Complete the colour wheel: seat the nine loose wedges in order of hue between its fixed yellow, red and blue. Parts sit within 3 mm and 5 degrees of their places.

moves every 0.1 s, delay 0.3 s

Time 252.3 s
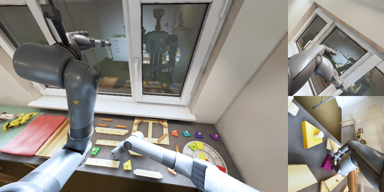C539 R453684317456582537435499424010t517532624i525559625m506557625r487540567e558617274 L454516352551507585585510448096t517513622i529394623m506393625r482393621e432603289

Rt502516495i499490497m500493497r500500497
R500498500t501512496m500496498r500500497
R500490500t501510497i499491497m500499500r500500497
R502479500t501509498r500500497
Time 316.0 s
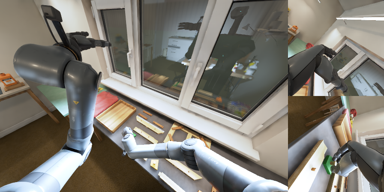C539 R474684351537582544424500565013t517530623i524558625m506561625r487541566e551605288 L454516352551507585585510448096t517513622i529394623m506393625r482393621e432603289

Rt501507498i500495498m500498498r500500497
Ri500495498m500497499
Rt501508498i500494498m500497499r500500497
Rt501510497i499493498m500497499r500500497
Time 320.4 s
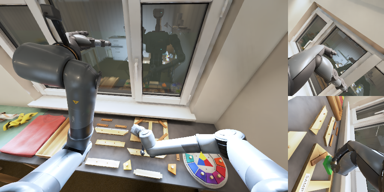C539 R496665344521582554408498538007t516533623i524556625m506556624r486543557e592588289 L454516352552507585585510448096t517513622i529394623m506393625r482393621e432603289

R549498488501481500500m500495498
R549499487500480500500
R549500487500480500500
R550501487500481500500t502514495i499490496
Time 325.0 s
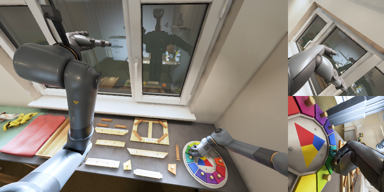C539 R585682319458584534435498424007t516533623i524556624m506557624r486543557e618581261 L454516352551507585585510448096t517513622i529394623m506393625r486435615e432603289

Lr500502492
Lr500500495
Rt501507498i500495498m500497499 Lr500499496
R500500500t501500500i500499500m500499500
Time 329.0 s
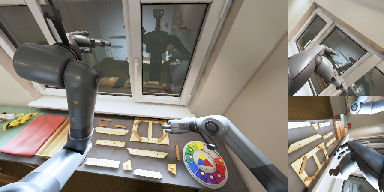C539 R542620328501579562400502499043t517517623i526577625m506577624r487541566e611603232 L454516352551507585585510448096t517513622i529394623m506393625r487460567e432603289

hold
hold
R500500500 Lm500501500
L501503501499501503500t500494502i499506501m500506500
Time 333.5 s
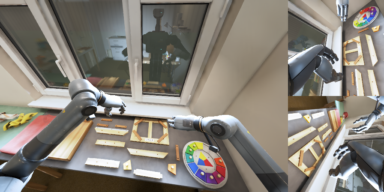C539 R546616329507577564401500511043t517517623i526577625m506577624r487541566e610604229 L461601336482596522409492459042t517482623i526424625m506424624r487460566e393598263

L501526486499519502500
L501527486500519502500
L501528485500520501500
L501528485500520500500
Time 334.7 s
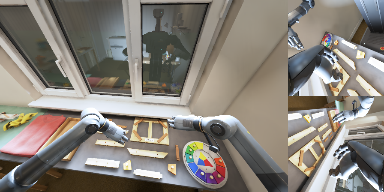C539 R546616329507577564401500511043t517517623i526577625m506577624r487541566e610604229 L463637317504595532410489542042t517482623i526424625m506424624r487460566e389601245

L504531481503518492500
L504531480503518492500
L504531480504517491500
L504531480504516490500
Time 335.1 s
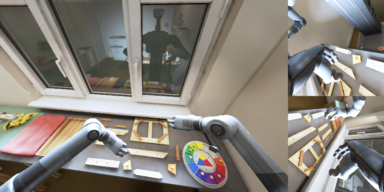C539 R546616329507577564401500511043t517517623i526577625m506577624r487541566e610604229 L465650310521592533424494565042t517482623i526424625m506424624r487460566e389602240

L504530481504514490500
L503527485503511492500
L502517491502507495500
hold
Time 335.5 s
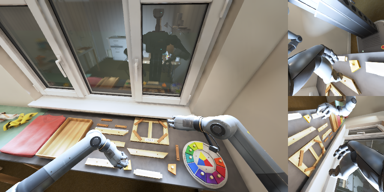C539 R546616329507577564401500511043t517517623i526577625m506577624r487541566e610604229 L468664301541586530442499581042t517482623i526424625m506424624r487460566e390604236

hold
hold
L500507499500501500500
L501514498501501499500
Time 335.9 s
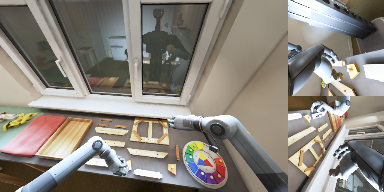C539 R546616329507577564401500511043t517517623i526577625m506577624r487541566e610604229 L469669298549582529449501586042t517482623i526424625m506424624r487460566e391605235

L501511498501501499500
hold
hold
hold
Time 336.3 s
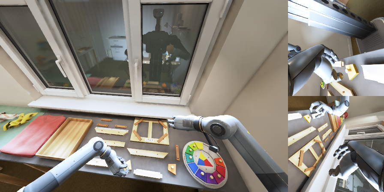C539 R546616329507577564401500511043t517517623i526577625m506577624r487541566e610604229 L469673297550582529450500586042t517482623i526424625m506424624r487460566e392606235

L501509506t500495500i499505500m500505500
L503519512
L505522511t500495500i499506500m500505500
L504519506t500496500i499506500m500505500
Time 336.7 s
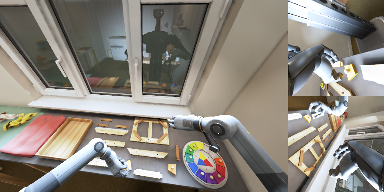C539 R546616329507577564401500511043t517517623i526577625m506577624r487541566e610604229 L469675298550582529450500587040t517481623i526425625m506425624r487460566e393607236

L502512502500500500500t500497500i499506500m500505500
L501506500t500497500i499506500m500505500
Lt500496500i499506500m500505500
Lt500496500i499506500m500505500
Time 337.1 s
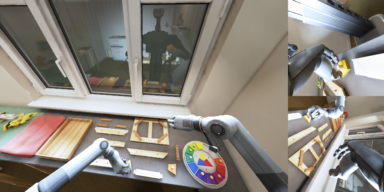C539 R546616329507577564401500511043t517517623i526577625m506577624r487541566e610604229 L471683301550582528450501587027t517476623i525433625m506432624r487460566e397610239

Lt500496500i499506500m500505500
Lt500496500m500505500
Lt500496500m500505500
Lt500496500
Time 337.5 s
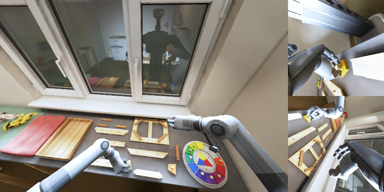C539 R546616329507577564401500511043t517517623i526577625m506577624r487541566e610604229 L471683301550582528450501587016t517471624i525440625m506438624r487460566e397610239

L500500500t500497499i500504499m500501499
Lt501492497i499507497m500502498r500500498
Lt501489496i499509497m500504497r500500497
Lt501491498i499506498m500503499r500500497
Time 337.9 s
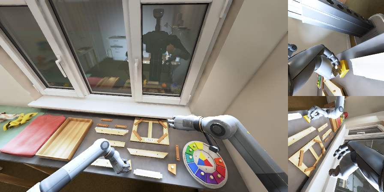C539 R546616329507577564401500511043t517517623i526577625m506577624r487541566e610604229 L471683301550582528450501587010t517469624i524442625m506443624r487460566e397610239

Lt501489497i499507498m500503499r500500497
Lr500500497
Lt502488497i499509497m500504499r500500497
Lr500500497
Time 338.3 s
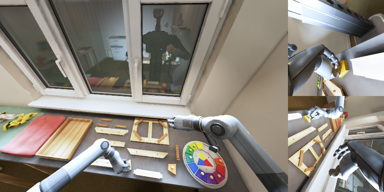C539 R546616329507577564401500511043t517517623i526577625m506577624r487541566e610604229 L471683301550582528450501587008t516468623i524443625m506443623r487460563e397610239

L500498500
L500490500r500499498
L500480500
L499470500t502490497i499508497r500499498e492494495
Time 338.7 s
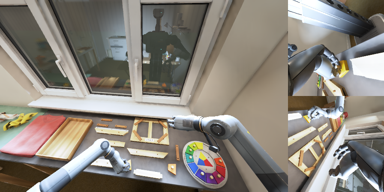C539 R546616329507577564401500511043t517517623i526577625m506577624r487541566e610604229 L471683301550582528450501587007t516467623i524443625m506444624r487460559e397610239

L500466499m500503498r500499499
L500477499r500499499
L500491500t502489497r500499499
Lt502487496i499509497m500504499
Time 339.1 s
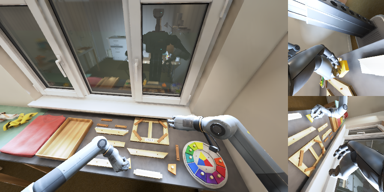C539 R546616329507577564401500511043t517517623i526577625m506577624r487541566e610604229 L471671301550582529450500587008t517468623i524443625m506444624r487458557e394608238

Lt503484495i499510496m500505498
hold
Lt503485495 B500500494
Li499510497 B500500484
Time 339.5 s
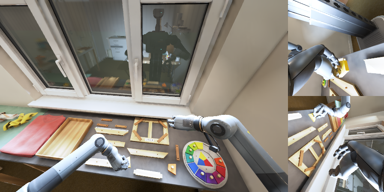C539 R546616329507577564401500511043t517517623i526577625m506577624r487541566e610604229 L471669301550582528450501587007t517467623i524443625m506444624r486457556e393607238

B500500471
L501500500 B500500459
R502500499 L502500500t502487496m500504498 B500500449
B500500440
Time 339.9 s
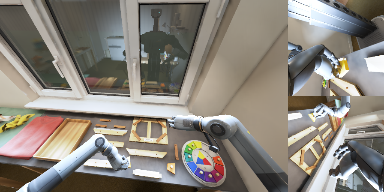C539 R546616329507577564401500511043t517517623i526577625m506577624r487541566e610604229 L471669301550582528450501587007t517467623i524443625m506444624r486457556e394607238

B500500433
Lt502488496i499509496 B500500428
Lt502489497m500503499 B500500423
R501500500 Lt501491497i499508497m500502499 B500500421
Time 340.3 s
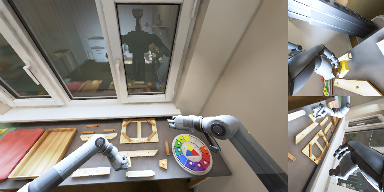C539 R546616329507577564401500511043t517517623i526577625m506577624r487541566e610604229 L471669301550582528450501587007t517467623i524443625m506444624r486457556e393607238

L501500500t501492498i499507498 B500500419
Lt501491497 B500500420
Lt502490497i499508497 B500500423
B500500428
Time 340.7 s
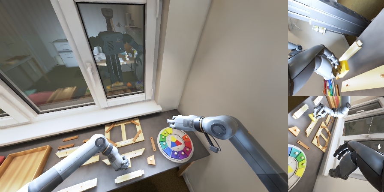C539 R546616329507577564401500511043t517517623i526577625m506577624r487541566e610604229 L471669301550582528450501587008t517468623i524443625m506444624r486457556e393607238

B500500435
L499499500 B500500442
R499500500 Lt502489497 B500500451
L499500500m500503499 B500500462
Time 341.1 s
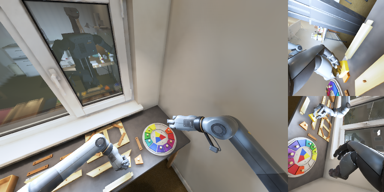C539 R546616329506577564401500510043t517517623i526577625m506577624r487541566e610604229 L471669301550582528450501587007t517468623i524443625m506444624r486457556e393607238

B500500473
B500500485
R498499500 L499500499
hold
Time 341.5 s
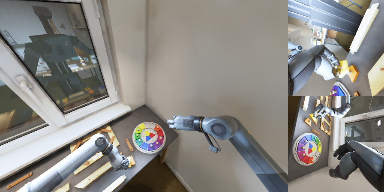C539 R546616329506577564401500511043t517517623i526577625m506577624r487541566e610604229 L471669301550582528450501587007t517468623i524443625m506444624r486457556e393607238

R499500500 L499500500
hold
hold
L503498505500497500500
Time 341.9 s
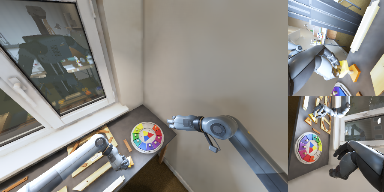C539 R546616329507577564401500511043t517517623i526577625m506577624r487541566e610604229 L471669301550582528450501587007t517468623i524443625m506444624r486457556e393607238

L506496512500493500500
L509495518500489500500
L511495522501486499500
L513495526501483499500
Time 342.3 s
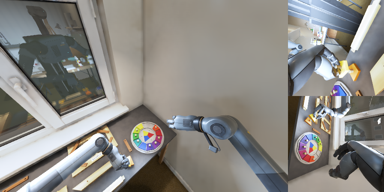C539 R546616329507577564401500511043t517517623i526577625m506577624r487541566e610604229 L472668304549582531446501584007t517468623i524443625m506444624r486457556e394608238

L515494528501481499500
L516494529501481499500t502487496i499509496m500504498
L516495530501481499500t502486496i499510496
L516496531501481500500t502485495
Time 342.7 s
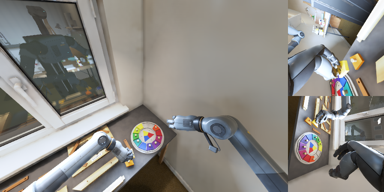C539 R546616329507577564401500511043t517517623i526577625m506577624r487541566e610604229 L477666315541581542428501569007t517468623i524443625m506444624r486457556e398611239

L516497531501481500500t503484495i499511496m500505498
L516498530501481499500
L516498530501481499500t503484495
L516499531501481499500e530515504
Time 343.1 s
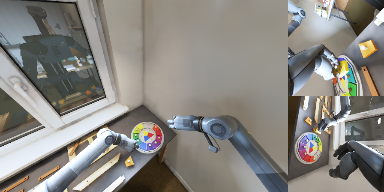C539 R546616329507577564401500511043t517517623i526577625m506577624r487541566e610604229 L483665328529580552411501546007t517467623i524443625m506444624r486457556e405616242

L516500531501480499500
L516501531500480499500t502485495
L516501531500481499500
L516501532501481499500
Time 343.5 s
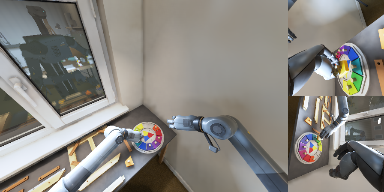C539 R546616329507577564401500511043t517517623i526577625m506577624r487541566e610604229 L489664342514580559402503519007t517467623i524443625m506444624r486457556e417622244

L516503532501480499500t502486496i499510496m500504498
L516504532501480499500e533503514
L515504531501481499500e526499519
L515505532501481499500e528497521
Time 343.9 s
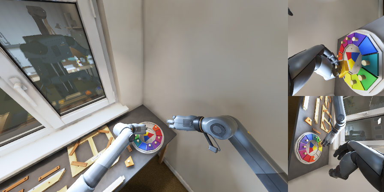C539 R546616329507577564401500511043t517517623i526577625m506577624r487541566e610604229 L495665355499580560401505491007t517467623i524443625m506444624r486457556e433626248

L515508532500481499500t503486496e532495522
L514513528500483499500i499509497e529493521
L511518523501486500500e523492519
L507520513501492500500e513493514
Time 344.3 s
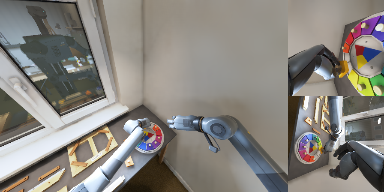C539 R546616329507577564401500511043t517517623i526577625m506577624r487541566e610604229 L501668369484580558407507464007t517467623i524444625m506444624r486457556e445624257

L502518505500496500500e503496509
L499511501500499500500t502488496m500503498e499498505
L499504500e499500502
Lt501490497i499509497m500502499e499500500
